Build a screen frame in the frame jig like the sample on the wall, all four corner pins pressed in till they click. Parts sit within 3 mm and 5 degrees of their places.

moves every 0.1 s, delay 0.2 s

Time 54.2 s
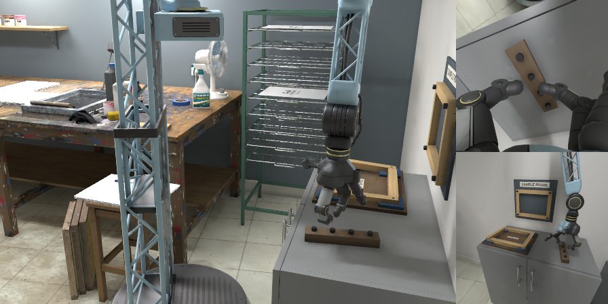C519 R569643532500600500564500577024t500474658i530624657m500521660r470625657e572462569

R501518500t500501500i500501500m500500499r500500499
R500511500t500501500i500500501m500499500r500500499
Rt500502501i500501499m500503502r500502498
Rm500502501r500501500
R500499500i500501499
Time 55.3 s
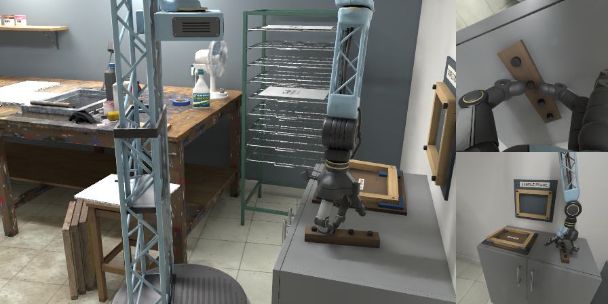C519 R570651532500600500564500577019t500478658i530621660m500520660r470625657e573470568

Rt500503500m500495500
Rt500499500m500495500
Rt500500499m500499499
Rt500502498i500502498m500496497r500498501
Rt500505497i500498502m500494496r500494505
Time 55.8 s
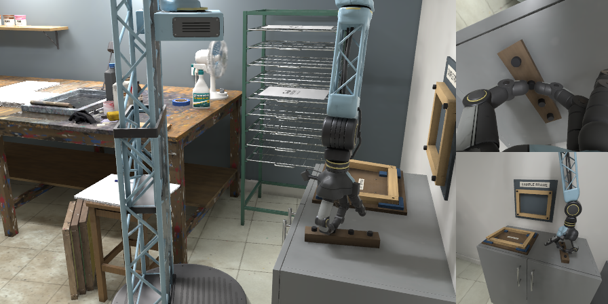C519 R570651532500600500564500577008t500482659i530621660m500514661r470624657e573470568

Ri500494505r500492506
R500497500t500505497i500492506m500492496r500492506
R500492500i500492506r500492506
R500484500i500493505r500492505
R500477501i500494504r500492505
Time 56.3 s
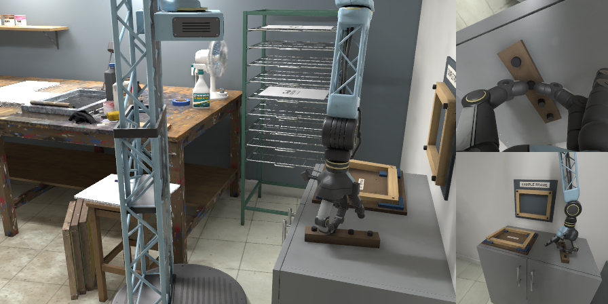C519 R570651532500600500564500577008t500482658i530616665m500513660r470617663e573470568

R500469507500501499500i500495503r500492505e494466500
R501463515499502497500r500492505e485455491
R501469518498503496500i500496502r500492505e487460494
R501483518498503496500i500496502r500491504e498480506
R502495518499503496500i500495502r500493504e512496523
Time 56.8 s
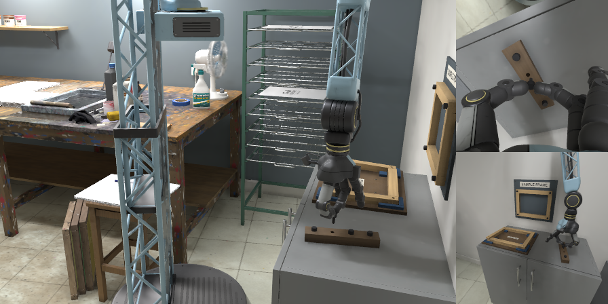C519 R570640534501600499564500577008t500482658i530607671m500513660r470606670e570456567

R502498517499503496500i500495502r500494503e517502531
R502496516498502496500i500495502
R501496515498502496500i500494503
R502496516498503496500
R502497517498504496500
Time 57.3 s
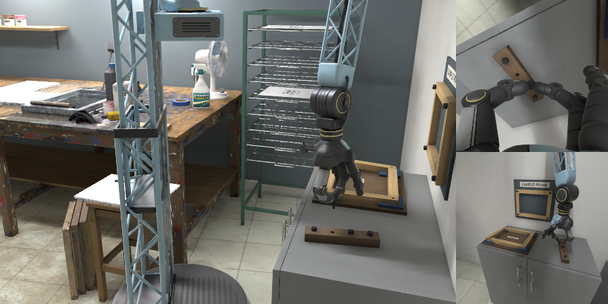C519 R571632543509599496568497573008t500482658i530599674m500513660r470595676e574452578

R503495529498505495500
R505494540497506494500
R507495550497508494500
R508498556499510497500
R509501560502511502500
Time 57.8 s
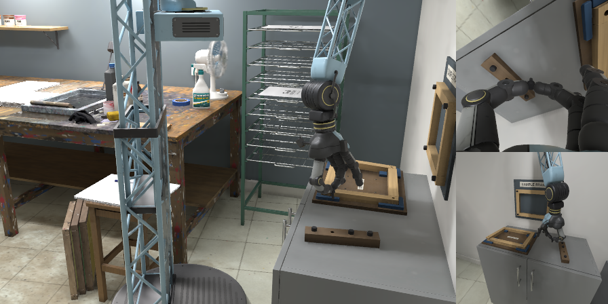C519 R573630555517598491573493568008t500482658i530595677m500513660r470594677e582453598

R509505561505511507500
R510509559508510510500
R509512553509509511500
R508513541508507509500
R506515527505505507500
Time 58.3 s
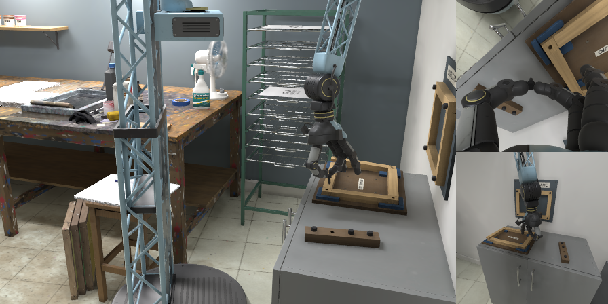C519 R577631585511599492585495553008t500482658i530595677m500513660r470594677e584450616

R503513515503502504500
R502507506
hold
hold
hold
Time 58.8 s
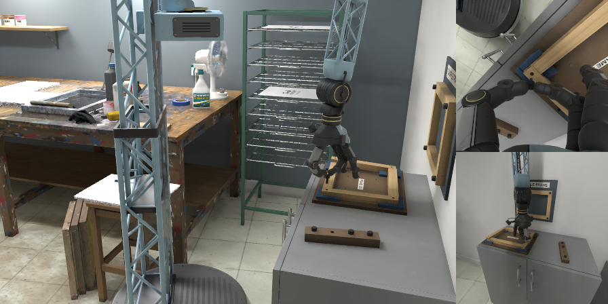C519 R579638599500600499589501546008t500482658i530595677m500513660r470594677e584452609

R500504501
R500509502
R500511502
R501510501
R501508500
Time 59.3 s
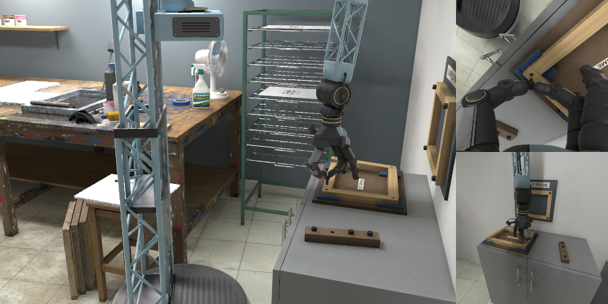C519 R579638599500600500589500546008t500482658i530595677m500513660r470594677e584454608

R500508499
R499508500
R500508500
R500505500
hold
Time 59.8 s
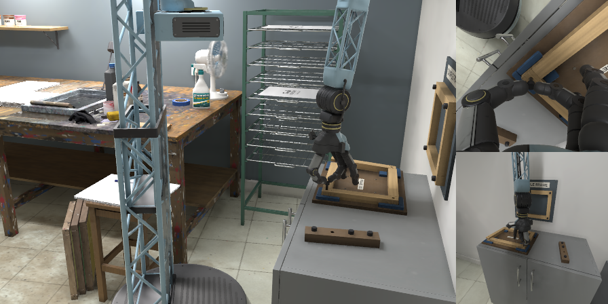C519 R579644599500600500589500546008t500482658i530595677m500513660r470594677e585458609

hold
R500505500t500510495i500505498m500485492r500505497
R500509500t500516491i500506497m500476484r500506497
R500512500t500520488i500503498m500470479r500503498
R500511500i500499500r500499500
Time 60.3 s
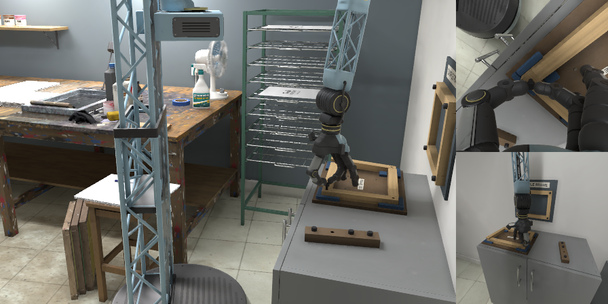C519 R579645599500600500589500546008t500482658i530595676m500513660r470595676e586460609

R500512500i500497501r500497501
R501514500i500497501r500497501
R501514500t500520487r500498501
R500512501
hold
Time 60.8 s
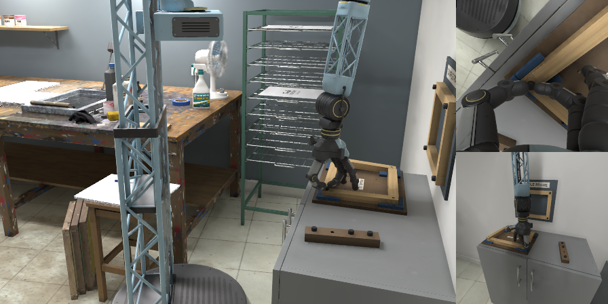C519 R579649599500600499589500546008t500482658i530596675m500514659r470596675e586463609

hold
R500508500t500515492m500475485
R500504500t500505498m500490496
R500500501t500499500m500499500
R500495500m500501500
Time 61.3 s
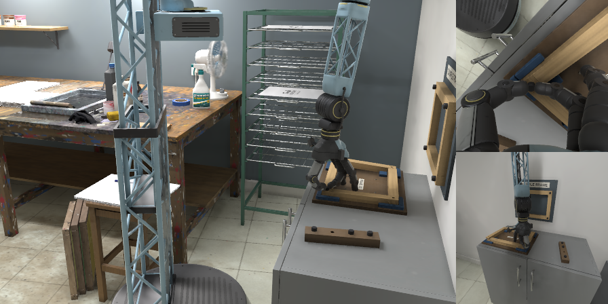C519 R579649599500600499589500546009t500482656i530595676m500514659r470595676e586464609

R500486500t500499500
R500475496500500499500t500499500m500502500
R502467485498498496500t500496500i500513493m500506500r500513493
R504465471496495494500t500497501i500517491r500517491
R508474457493493491500i500521487m500504501r500521488
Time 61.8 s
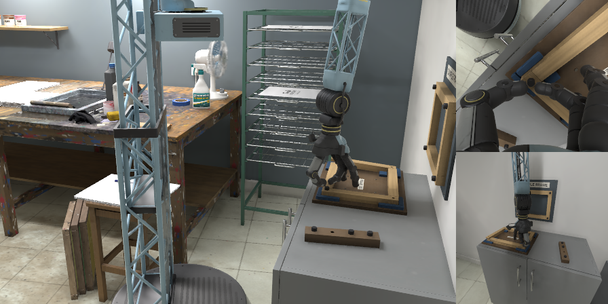C519 R579644599501600500589500546011t500481657i530595676m500515659r470595676e585458609

R510486446492491489500i500517488m500502501r500517488
R511495440492490490500i500512491r500512491
R512498438494490492500t500499500r500508494e502515488
R512501437496490496500i500504497
R512504441499490500500i500503498r500502498
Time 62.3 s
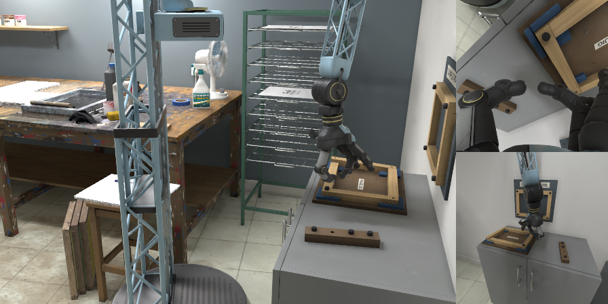C519 R583633579515599492583492556019t500478658i530618662m500520660r470618662e585453612

R509504455500493503500e488501451
R506503471501496503500e490500466
R504502483501497503500r500504496e493500478
R504502486501498503500e492500477
R503502484501498504500e490499474
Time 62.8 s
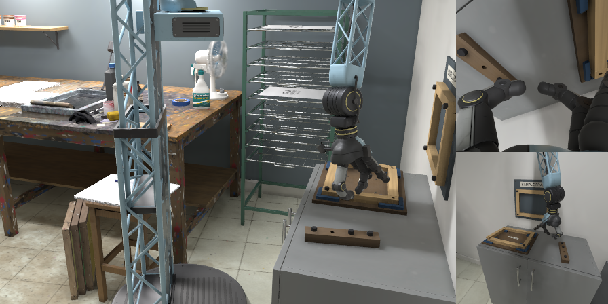C519 R589634551518598492572493568020t500477657i530625657m500520660r470621660e581455592

R504502483502497504500e488498471
R504502484502497503500r500503497e488501471
R504502483501498503500e491503478
R504504483501498503500e499509493
R504504482502497504500e507514508
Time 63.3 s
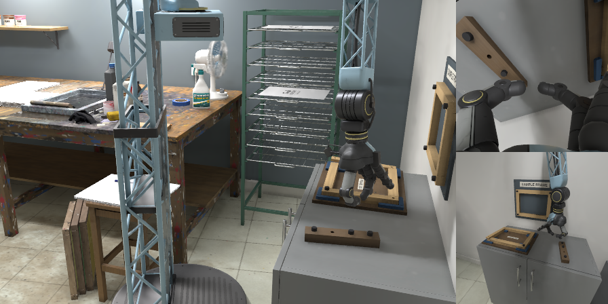C519 R591635543512599495569495572020t500477657i530625657m500520660r470622660e575454579

R504505484502497505500r500503497e512518518
R504504483501497505500e512521518
R504505484501497504500e510521515
R504506484502498504500r500503497
R503510485501498504500
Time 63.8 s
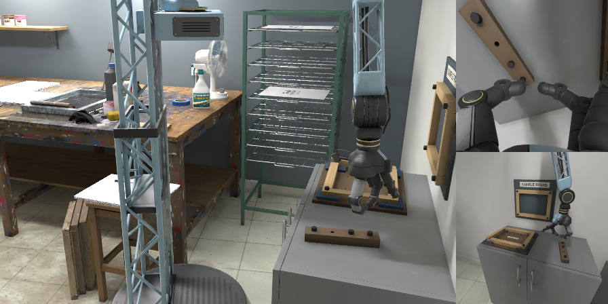C519 R593638535505600498566498575020t500477657i530625657m500520660r470620661e578461582

R503511488501498503500r500503497
R501508494r500503497
Rr500506494
hold
hold
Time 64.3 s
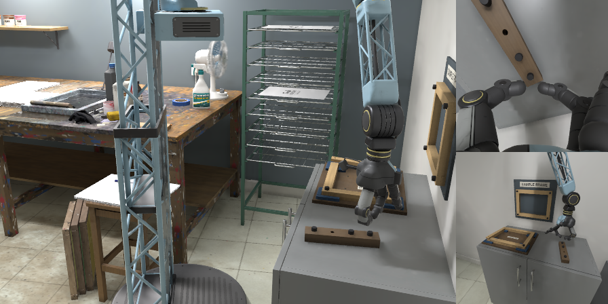C519 R594642528500600500564500577020t500477657i530625657m500520660r470618663e581472586

R500509500
R500518499
R500523499
R501520499
R500513500
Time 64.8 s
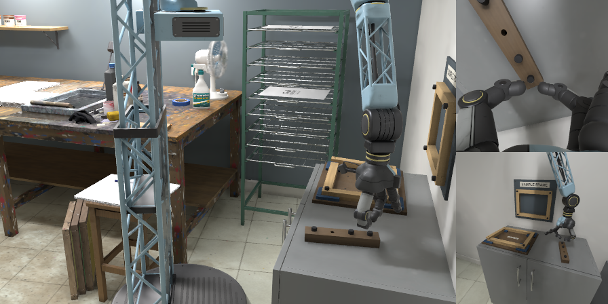C519 R594645528500600500564500577020t500477657i530625657m500520660r470619662e581475585

hold
hold
hold
hold
Rt500502501m500498500
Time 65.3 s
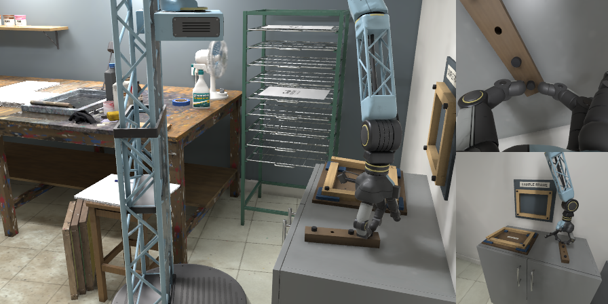C519 R594651528500600500564500577020t500477657i530625657m500520660r470619662e581480584

Rt500505501m500495500
Rt500505500m500495500
Rt500505500m500495500
Rt500504500m500495500
Rm500495500
Rt500499499m500499499
Rt500501498i500498501m500496497r500505496
